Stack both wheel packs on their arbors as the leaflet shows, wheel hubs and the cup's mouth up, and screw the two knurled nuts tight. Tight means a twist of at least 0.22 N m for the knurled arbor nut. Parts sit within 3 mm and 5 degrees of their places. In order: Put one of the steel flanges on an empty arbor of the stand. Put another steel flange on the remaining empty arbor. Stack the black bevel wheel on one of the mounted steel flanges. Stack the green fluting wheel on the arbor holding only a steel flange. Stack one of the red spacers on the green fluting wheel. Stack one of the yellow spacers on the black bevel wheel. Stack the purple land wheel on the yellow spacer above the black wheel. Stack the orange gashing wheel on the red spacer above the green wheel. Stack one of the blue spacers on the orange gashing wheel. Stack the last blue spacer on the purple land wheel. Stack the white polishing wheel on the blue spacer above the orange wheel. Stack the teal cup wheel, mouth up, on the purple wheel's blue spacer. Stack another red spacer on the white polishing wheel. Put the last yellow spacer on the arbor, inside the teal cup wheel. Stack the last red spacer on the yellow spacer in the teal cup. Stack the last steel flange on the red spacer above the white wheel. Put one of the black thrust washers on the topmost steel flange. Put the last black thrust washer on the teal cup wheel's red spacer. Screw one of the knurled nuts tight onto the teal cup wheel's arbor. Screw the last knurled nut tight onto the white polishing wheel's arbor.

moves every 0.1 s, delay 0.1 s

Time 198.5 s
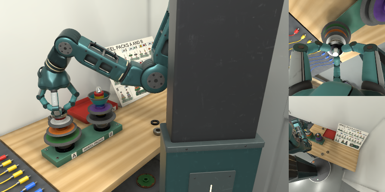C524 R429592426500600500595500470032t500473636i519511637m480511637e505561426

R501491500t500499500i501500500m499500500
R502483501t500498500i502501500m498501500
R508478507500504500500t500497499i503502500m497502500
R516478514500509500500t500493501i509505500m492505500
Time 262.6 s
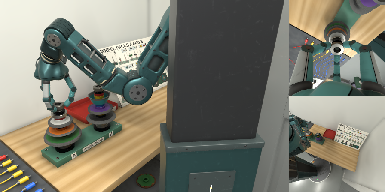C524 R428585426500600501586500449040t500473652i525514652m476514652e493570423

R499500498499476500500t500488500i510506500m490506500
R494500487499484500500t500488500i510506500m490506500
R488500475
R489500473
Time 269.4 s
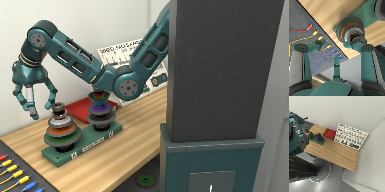C524 R414585420500600500596500471058t500459652i526515650m464521653e485565422

R512502509i515508503
R516502505i516509503
R519502501i517510503
R521502495i517510502
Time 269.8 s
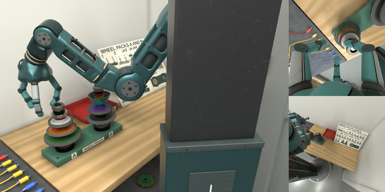C524 R417585424499600501596501471065t500459652i534520652m464521653e488567424

R520502488i513507501
R514500486i504502500
R508500486i499499500
R503501487i496498500
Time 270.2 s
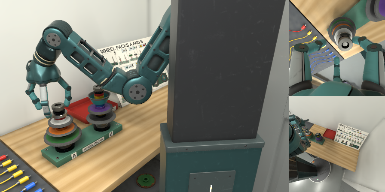C524 R424585419499600501596501471074t500459652i547527654m464521653e492569422

R500501488i493496499
R496500488i491495499
R493499487i488493499
R489499489i486492498
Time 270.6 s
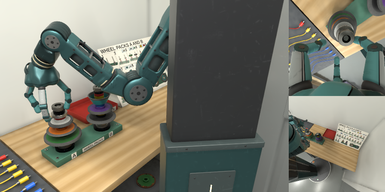C524 R424586415500600500595500470075t500459652i548528653m464521653e491569420

R485499493i483490498
R482499499i482489497
R480499505i482489497
R481500512i488493498
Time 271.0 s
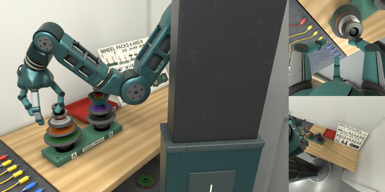C524 R419585412500600500595500470061t500459652i530518650m464521653e488566419

R486501514
R493501513i501500501
R497500513i505503502
R501500513i507504502
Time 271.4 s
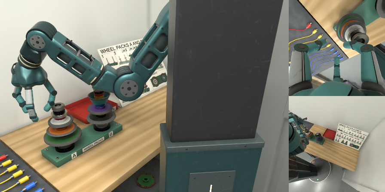C524 R415586418500600500596500470057t500459652i524514650m464521653e485565421

R503501513i510506503
R507501512i512507503
R511502510i514508503
R516502506i516509503
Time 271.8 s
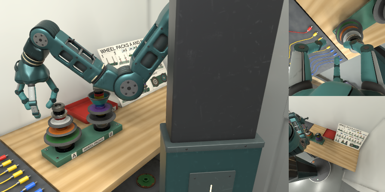C524 R415585422499600500596501471057t500459652i525514650m464521653e487566423

R520502503i518510503
R530502503i520512503
R539502504i519511503
R532501502i512507501
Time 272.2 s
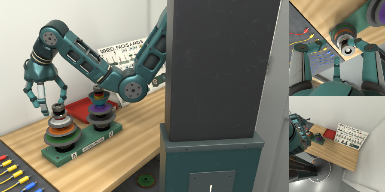C524 R424586425500600500596500471071t500459652i543525653m464521653e493570425

Ri497498500
Ri491495499
Ri490494499
hold
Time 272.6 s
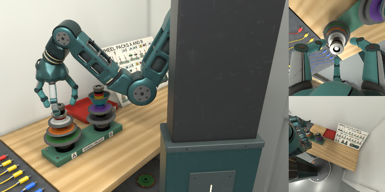C524 R427586426500600500596500471068t500459652i539522653m464521653e495571425

R502499500
R500499495
R491500484
R485501477
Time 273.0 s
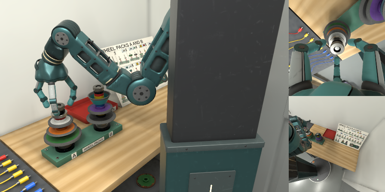C524 R427586423500600500596500471066t500459652i536521653m464521653e494570424

R489501478
R495500482
R495500484i489494499
R492500486i487492499
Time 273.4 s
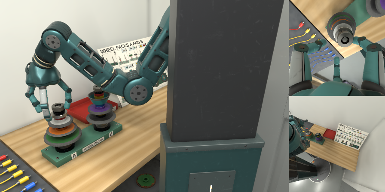C524 R424586416501600501595500470073t500459652i546526653m464521653e492569420

R488500487i485491498
R485501489i483490498
R483501492i485491497
R486501497i497498500
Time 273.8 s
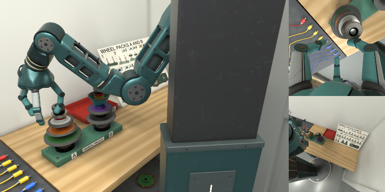C524 R420586411500600500595500470061t500459652i530518651m464521653e489567418

R491499505i504502501
R494499512i506504502
R494500515i505503501
R494501518i507504501
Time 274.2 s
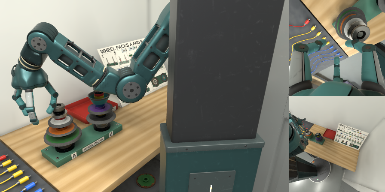C524 R416586413500600500596500471061t500459652i529517652m464521653e486565419

R496502521i509505501
R501503522i511506502
R507503519i513507502
R513502516i514508502
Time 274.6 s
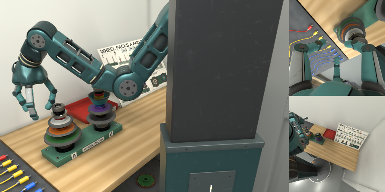C524 R414586421499600501596501471060t500459652i528516651m464521653e486565422

R516502513i516509502
R518503510i516509502
R517501508i511507501
R514500504i501501500
